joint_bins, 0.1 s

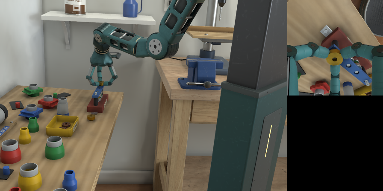R joints -9 20 79 -26 -69 -137, 548 26 68, -1 1 -100, -85 52 1, 22, tips 0 -20 134, 17 10 134, -16 10 135. Torso joints 769. Base. Camera -500 880 501, 65 -69 -33, -72 -70 6

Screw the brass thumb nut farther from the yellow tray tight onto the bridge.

125 136 114 115 107 170 13 128 129 127 126 127 126 130 127 126 128 128 128 128
